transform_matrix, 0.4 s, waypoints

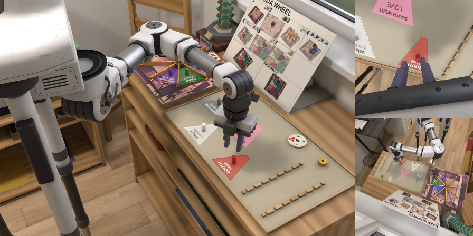R 622 -66 76, 0 1 -100, 68 -73 -1, 28. Base. Camera 243 -871 939, 19 74 -65, 96 -29 -4
matrix: 0.733 0.681 -0.004 0.622 0.681 -0.732 0.012 -0.066 0.005 -0.011 -1.000 0.076; gripper: 0.028
base: 0.000 0.000 0.000

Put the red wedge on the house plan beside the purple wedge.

matrix: 0.736 0.677 0.000 0.623 0.677 -0.736 0.004 -0.078 0.003 -0.003 -1.000 0.058
